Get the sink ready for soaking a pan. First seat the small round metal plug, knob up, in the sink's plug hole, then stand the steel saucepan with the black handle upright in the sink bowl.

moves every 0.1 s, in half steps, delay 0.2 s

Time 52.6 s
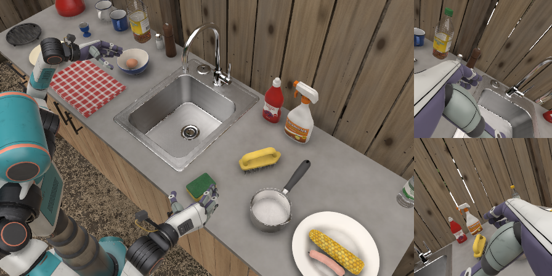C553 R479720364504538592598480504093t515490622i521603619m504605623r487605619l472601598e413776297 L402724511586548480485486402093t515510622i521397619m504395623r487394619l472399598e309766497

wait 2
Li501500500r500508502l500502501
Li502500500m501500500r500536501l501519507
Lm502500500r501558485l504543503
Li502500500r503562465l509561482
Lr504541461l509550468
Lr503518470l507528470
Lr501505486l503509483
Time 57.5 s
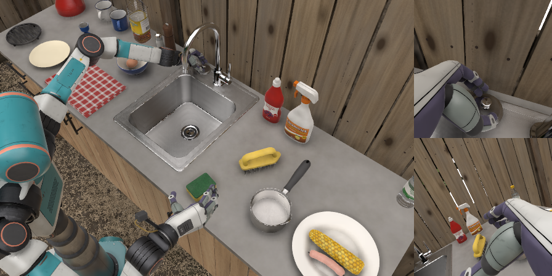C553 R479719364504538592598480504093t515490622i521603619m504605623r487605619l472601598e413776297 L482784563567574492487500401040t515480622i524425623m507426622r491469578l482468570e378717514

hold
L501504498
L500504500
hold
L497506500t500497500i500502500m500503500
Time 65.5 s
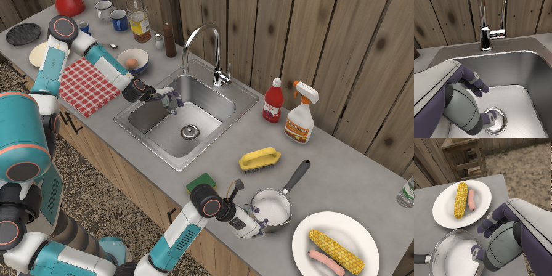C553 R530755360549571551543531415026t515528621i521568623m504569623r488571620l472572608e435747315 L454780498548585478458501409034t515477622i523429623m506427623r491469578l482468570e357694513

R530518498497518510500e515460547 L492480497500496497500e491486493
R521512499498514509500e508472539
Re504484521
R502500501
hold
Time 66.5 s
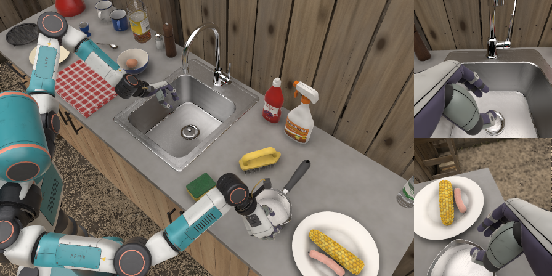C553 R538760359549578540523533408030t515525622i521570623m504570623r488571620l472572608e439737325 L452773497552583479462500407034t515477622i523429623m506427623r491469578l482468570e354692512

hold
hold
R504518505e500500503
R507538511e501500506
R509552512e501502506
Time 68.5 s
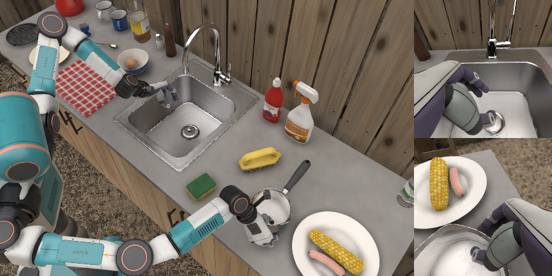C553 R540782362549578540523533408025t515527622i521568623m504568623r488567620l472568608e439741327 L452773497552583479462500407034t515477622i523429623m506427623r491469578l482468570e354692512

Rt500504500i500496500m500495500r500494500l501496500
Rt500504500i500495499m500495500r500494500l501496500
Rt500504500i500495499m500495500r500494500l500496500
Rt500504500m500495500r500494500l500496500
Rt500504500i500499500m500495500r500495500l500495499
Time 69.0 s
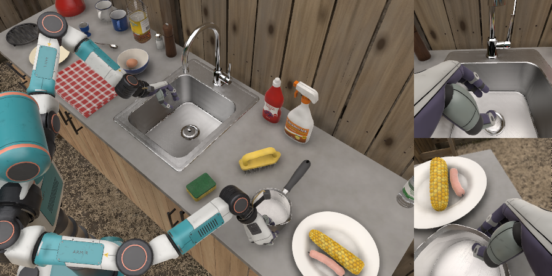C553 R540782362549578540523533408011t515534622i521561622m504560623r488557620l473560608e439741327 L452773497552583479462500407034t515477622i523429623m506427623r491469578l482468570e354692512

Rt500504500m500495500l500495499
Rt500504500m500500499
Rt500499500i500497499m500501499l500499500
Ri500495499
Ri500497499
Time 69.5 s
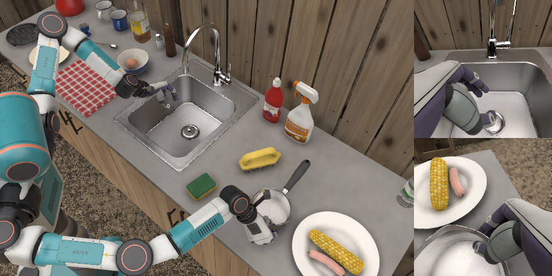C553 R540782362549578540523532408005t515538622i521559622m504556623r488552620l472554607e439741327 L452773497552583479462500407034t515477622i523429623m506427623r491469578l482468570e354692512

Ri500502501
Ri500501500
Ri500497499
Rt501509498m500499500r500499499
Rt503524489i499488496m500494497
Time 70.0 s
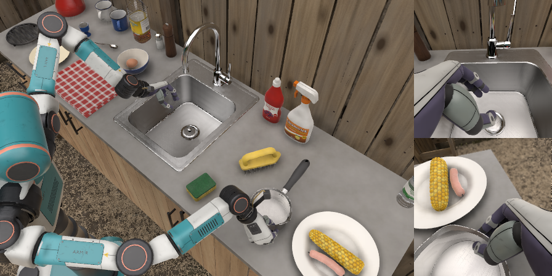C553 R540782362549578540523532408006t515536622i521557621m504557623r488552620l472554607e439741327 L452773497552583479462500407034t515477622i523429623m506427623r491469578l482468570e354692512

Rt505536479i499483493m501490496r500497498
Rt506536476i498480491m501489494r501493497
Rt506535477i499479490m501488494l500499500
hold
Rr502493497
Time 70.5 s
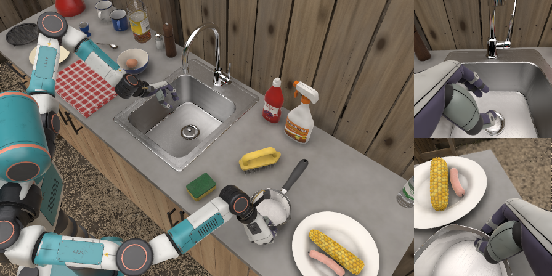C553 R540782362549578540523532408000t515541621i520553620m505555622r487552619l472554607e439741327 L452773497552583479462500407034t515477622i523429623m506427623r491469578l482468570e354692512

Rl500499500
hold
hold
hold
R501498498
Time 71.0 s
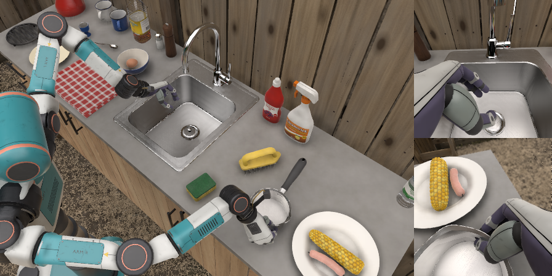C553 R540782362549578539523532408000t515541621i522552620m504555622r488552619l472553607e439741327 L452773497552583479462500407034t515477622i523429623m506427623r491469578l482468570e354692512

hold
hold
hold
R500472500
R498444503
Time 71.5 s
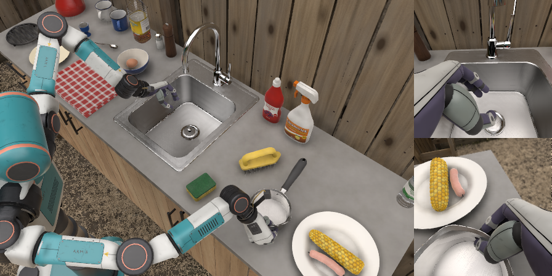C553 R541782362549578539523532408000t515541621i522552620m504555622r488552619l472552607e439741327 L452773497552583479462500407034t515477622i523429623m506427623r491469578l482468570e354692512

R489424514
R476422527501502498500
R465428549
R453438567503504500500
R446446577e504472521
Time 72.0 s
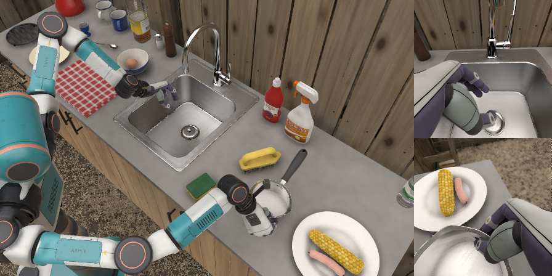C553 R538768365549578539523531408000t515541621i522552620m504555622r488552619l472552607e440735327 L452773497552583479462500407034t515477622i523429623m506427623r491469578l482468570e354692512

R446448577503504500500e504470528
R446450577503504500500e502470534
R444454578e502460537
R443462580502504501500e497462540
R441474583e496470550
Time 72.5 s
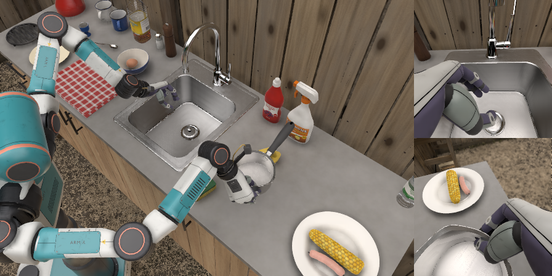C553 R523752388551578537519532407000t515541621i522552620m504555622r488552619l472552607e440725336 L452773497552583479462500407034t515477622i523429623m506427623r491469578l482468570e354692512

R440494585503504500500e495480552
R441512583503504500500t507534478e492496549
R443530580e492494552
R447546575503502500500e491490548
R450556568503504500500e489502547
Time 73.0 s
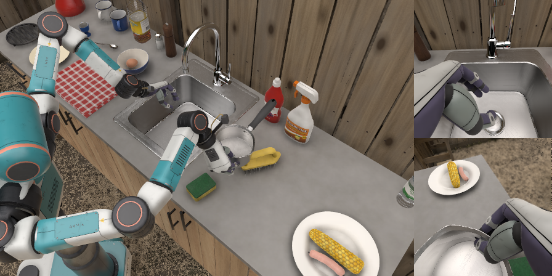C553 R508751411552578535516532406000t515541621i522552620m504555622r488552619l472552607e439720351 L452773497552583479462500407034t515477622i523429623m506427623r491469578l482468570e354692512

R455558561e489524547
R464556550503502500500
R472552536
R484544521
R491536508
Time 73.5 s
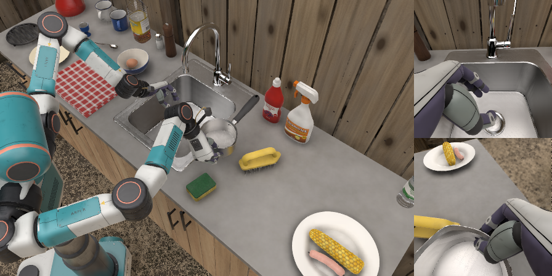C553 R496767428553578534513531406000t516541621i522552620m504555622r488552619l472552607e436725363 L452773497552583479462500407034t515477622i523429623m506427623r491469578l482468570e354692512

R497518500 L498498499
R499504502 L500500500
hold
hold
R498506499
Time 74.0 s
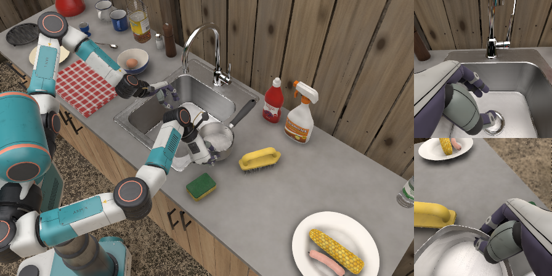C553 R495774430553578534514532406000t516541621i522552620m504555622r488552619l472552607e435728364 L452773497552583479462500407034t515477622i523429623m506427623r491469578l482468570e354692512

R500516497
R498518496
R500514497503502500500
R498512499
R497512500503500500500
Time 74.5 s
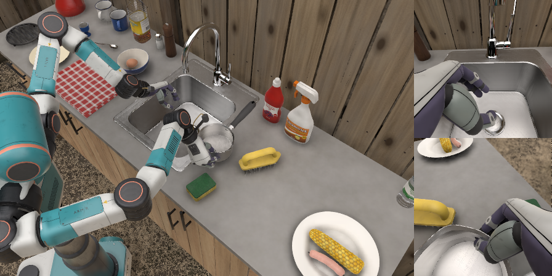C553 R495777430553578534514532406000t516541621i522552620m504555622r488552619l472552607e435730364 L452773497552583479462500407034t515477622i523429623m506427623r491469578l482468570e354692512

R497510500
R498508499
R498504499
hold
hold
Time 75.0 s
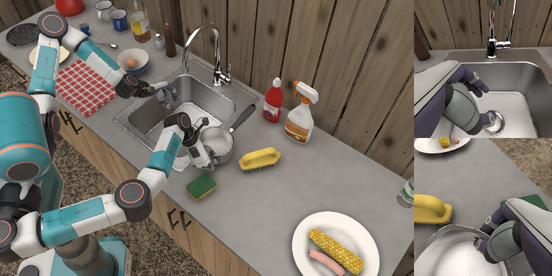C553 R495781430553578534513532406000t516541621i522552620m504555622r488552619l472552607e435732364 L452773497552583479462500407034t515477622i523429623m506427623r491469578l482468570e354692512

hold
hold
hold
hold
R499498502
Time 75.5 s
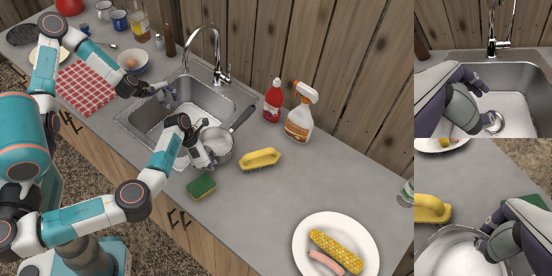C553 R495781430553578534513532406000t516541621i522552620m504555622r488552619l472552607e435732364 L452773497552583479462500407034t515477622i523429623m506427623r491469578l482468570e354692512

hold
hold
R496496499 L497496500
L500498500t500501500i501498500
L502500497t500508502i500490501m500495501r500499505l500499502
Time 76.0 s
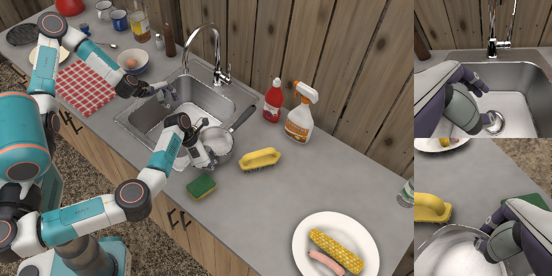C553 R494781431553578534513532406000t516541621i522552620m504555622r488551619l472552607e435732365 L451773497552583479462500407034t515477622i523429623m506427623r491469578l482468570e353692512

Lt500520502i499479499m499484502r498492523l499495514
L500498500t501525501i498473496m499474501r496464541l494476531
R498496499 Lt500526498i498477495m498474499r497436537l491446531
R497496500 L496498502t500517498m498481498r498435519l491438515
Lr499457502l495453499
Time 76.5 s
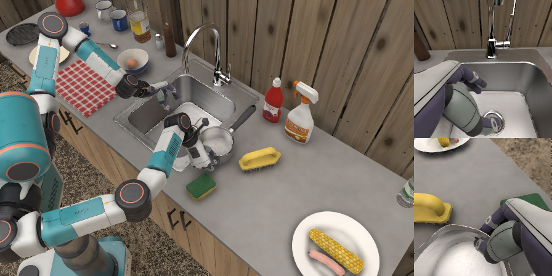C553 R495782430553578534513532406000t516541621i522552620m504555622r488551619l472552607e435732364 L452773497552583479462500408066t515493624i523410623m506414625r489461601l480463585e354692512

L498498499r500482497l500480494
Lm500499500r500494498l500492496
R500498500500500500500t503518492i499489496m500494498r500496498 Lt500496500i500503501m500504500r500502499l500500501
Rt499500500i500499500m500501500r500501500 Lt500492500i500506502m500507500r500506499l500503502
Rt500499500i500501500l500501500 Lt500489500i500509503m500510500r500510500l500506503
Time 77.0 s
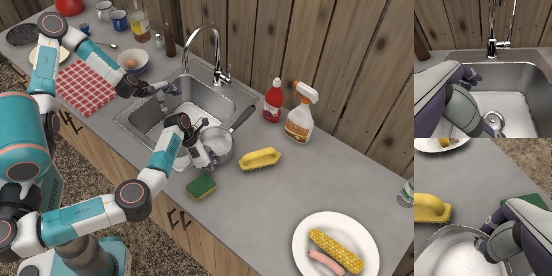C553 R495782431553578534513532406000t516541621i522552620m504555622r488551619l472552607e435732365 L452773497552583479462500407093t515510622i521396619m504395623r487395620l472401599e354692512

Lt500489500i500510503m500511500r500511500l500506503
Rt500500499i500501500m500501500r500501500l500502500 Lt500489500i500510502m500512500r500511500l500507503
Ri500501500m500501500r500502500l500502500 Lt500489500i500511502m500512500r500511500l500507503
Rt500496499i500505501m500505500r500505500l500505501 Lt500490500i500511501m500512500r500511500l501508503
Rt500491500i499512502m500509500r500510500l499511501 Lt500493500i500511500m500511500r500511500l501509503
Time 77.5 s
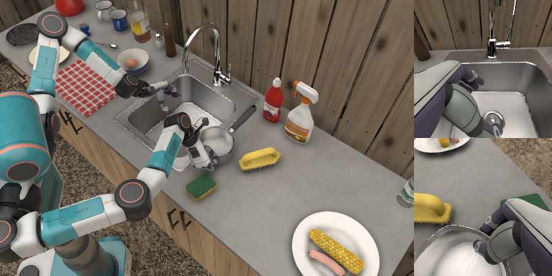C553 R495781431553578534513532406002t515538621i522554621m504557622r488553619l472554607e435732365 L452773497552583479462500407070t515495622i521409622m504410623r488410620l472409604e354692512

Rt500489501i499514502m500512501r500514500l499514501 Lt500494500i500509500m500511500r500511500l501510502
Rt500490501i499512501m500511501r500509500l500512500 Lt500495500i500508500m500511500r500511500l500511502
Ri500506500r500509500l501508500 Lt500495500m500505500r500505500l500509501
Ri500502500m500502500l501505500 Lt500494500i500506500m500504500r500504500
Rm500499500 Lt500493500i500505500
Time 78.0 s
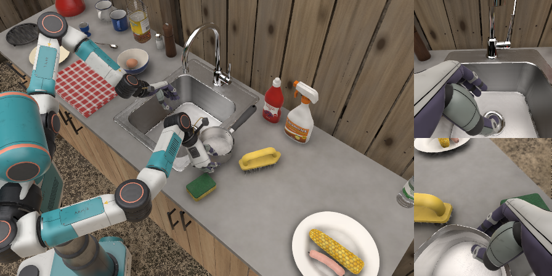C553 R495781431553578534513532406027t515527622i521569623m504570623r488566619l472568608e435732365 L452773497552583479462500407043t515484622i521424623m504427623r488427620l473424607e354692512

Lt500501499i500505499m500503499
Lt500494498i500507499m500503499
Lt500498500i499500500m500501500
R498486499 Lt500496500i499500500
R498462499 Lt501491499i500503500m500502500
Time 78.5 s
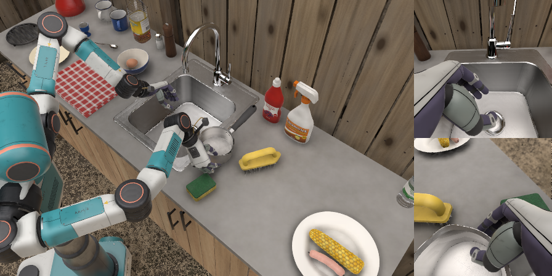C553 R495781431553578534513532406030t515525622i521570623m504570623r488571619l472572608e435732365 L452773497552583479462500407033t515479622i521432623m504431622r488429620l473428607e354692512

R499440494500498497500 Lt500499500i500499500m500499500
R499430482498496496500
R497438458495494494500 L509496492497498500500i500496500e506514505
R497454429493490489500 L527490475493494502500e519528512
R497468412490488487500 L544484463491492505500e545530507
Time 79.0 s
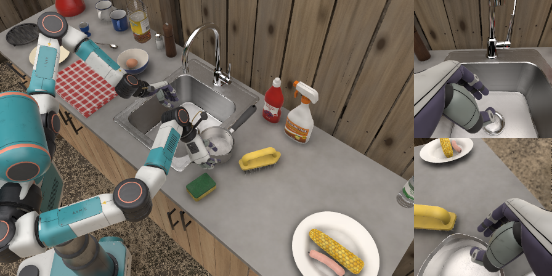C553 R495770429554577534515531406030t515525622i521570623m504570623r488571619l472572608e436726361 L452773497552583479462500407027t516473621i521432623m504431623r488429620l473428607e354692512

R498474410490488487500 L555480454488488506500e566506496
R498476415490488487500 L559478450486486505500e580484481
R496472411488488486500 L568476441485486506500e594460464
R496470404488486486500 L575472436484486508500
R496470401488486486500 L577472433482486507500
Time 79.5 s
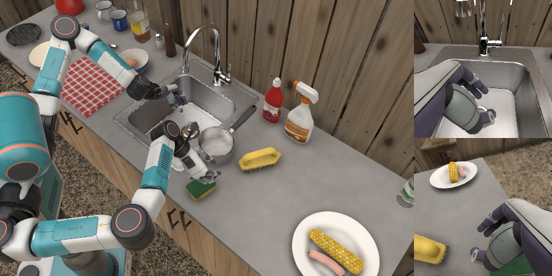C553 R493760404560573534530519406030t515525622i521570623m504570623r488571619l472572608e440717331 L466769485550583475473488404030t515475622i521430623m504430623r488429620l473427607e373692509

R495472405490488487500 L575474436482486507500
R496474416490488487500 L566476445484486505500e569484450
R498478428491490488500 L555478452486488505500e553504468
R497482445493492492500 L543484465490492503500e540508478
R497486462495494494500 L528488476493494502500
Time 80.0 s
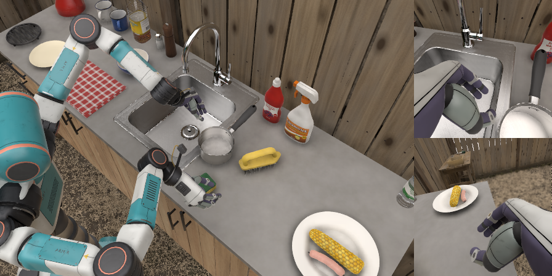C553 R492752379565568534543504410030t515525622i521570623m504570623r488571619l472572608e434712305 L486762468548582469488472405030t515475622i521430623m504430623r488429620l473427607e395684494

R497492480 L514492488
hold
hold
R500500503 L499500502
R501500498 L502504497
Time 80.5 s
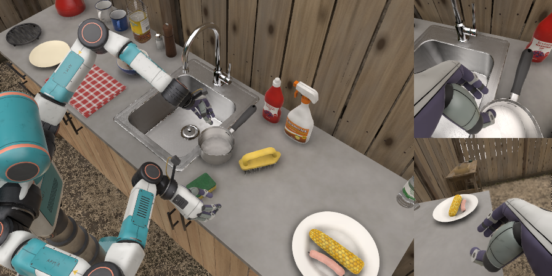C553 R491749372566566535547500412030t515525622i521570623m504570623r488571619l472572608e431711299 L491760463547582468492468406030t515475622i521430623m504430623r488429620l473427607e399684491

R500500497 L507520498e512520504
L511538499e518536509
L513554503e523536503
L510558503
L506556499
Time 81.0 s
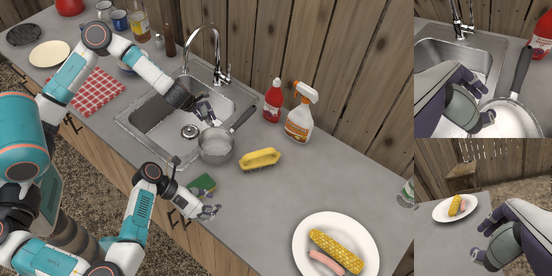C553 R492750372566566535546500411030t515525622i521570623m504570623r488571619l472572608e431711299 L492765462547582468492468406030t515475622i521430623m504430623r488429620l473427607e401688492

L501552498
L500544500
L499530502
L498514499
hold
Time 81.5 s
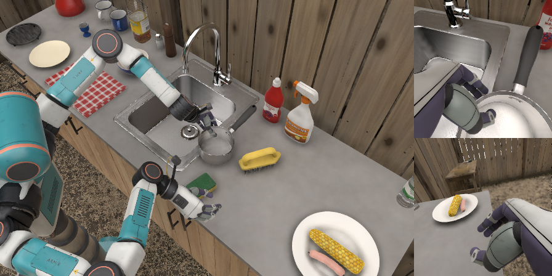C553 R492750372566566535546500411030t515525622i521570623m504570623r488571619l472572608e431711300 L494781463547582468492468406030t515475622i521430623m504430623r488429620l473427607e407696490

hold
hold
hold
hold
hold
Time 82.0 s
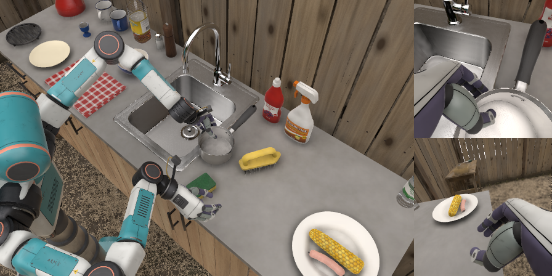C553 R492750372566566535546500411030t515525622i521570623m504570623r488571619l472572608e431711300 L494782462547582468492468406030t515475622i521430623m504430623r488429620l473427607e408696490

L500496500
hold
hold
L497500500
Lt500499500m500502500r500503500l500505500
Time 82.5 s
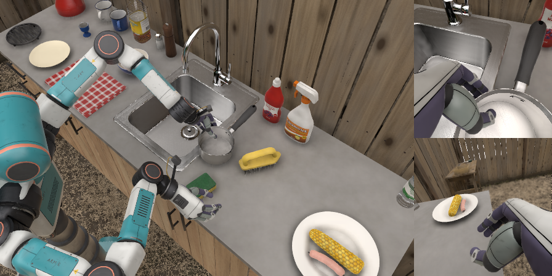C553 R492750372566567535546500411030t515525622i521570623m504570623r488571619l472572608e431711299 L494781463547582468492468406030t515475622i521430623m504430623r488429620l473427607e408696490

Lt500496500i500503500m500505500r500506500l500508500
hold
Lt500496500i500503500m500505500r500506500l500506500
L499498502t500497500i500503500m500505500r500506500
Lt500497500i500503500m500505500r500506500l500503500
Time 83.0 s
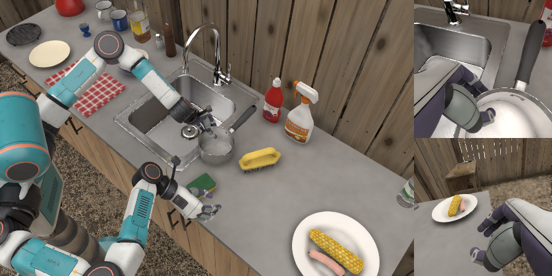C553 R492750371566567534546500411030t515525622i521570623m504570623r488571619l472572608e431711299 L494781462547582468492468406023t515471622i521432623m504434623r488434620l472435607e407696490

Lt500497500i500503500m500505500r500506500l500503500
Lt500496500i500504500m500505500r500506500
Lm500505500r500506500l500503500
Lt499496500i500504499m500505500r500506500
Lt499496500i500504499m500505500l500503500
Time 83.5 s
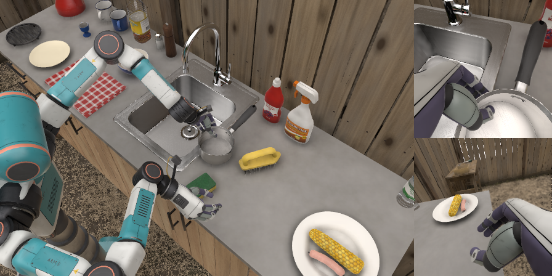C553 R492750372566566535546500411030t515525622i521570623m504570623r488571619l472572608e431711300 L494781463547582468492468406013t516467622i521437623m504442623r488444620l472439607e407696490

Lt500496500m501500500r500501500l500503500
Lt500496500i501500500m500499500
Lt500500501i500499500l500503500
Lt500501500l500503499
hold
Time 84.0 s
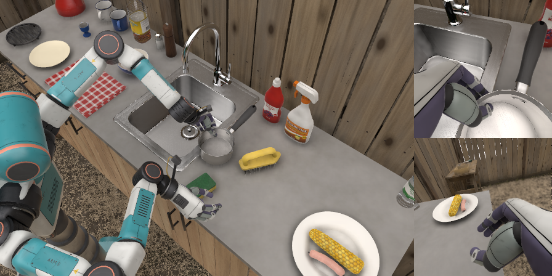C553 R492750372566566535546500411030t515525622i521570623m504570623r488571619l472572608e432711300 L494781463547582468492468406005t515463622i521441622m504444623r487447620l472443607e407696490

Li500498501
Lt502482493i500503499m501505498r500498500l500497501
Lt504468483i499512496m501510495
Lt500501500i500499500m500501500r500502500
L497498500t499502501i500494502r500500499l501501500
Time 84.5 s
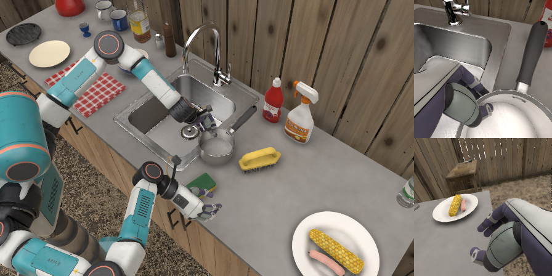C553 R492750372566566535546500411030t515525622i521570623m504570623r488571619l472572608e432711300 L494781463547582468492468406005t515462621i521439622m504444623r487447620l472446607e408696490

Lt501487495i500501500m500506498l501500500
Lt504469483i500513496m501510495
Lt506462475i499520493m501512494r500502499l500499500
L501500498t506466477i499516494m501514493r501505498
Lt505466477i499517493m501516492l500501500
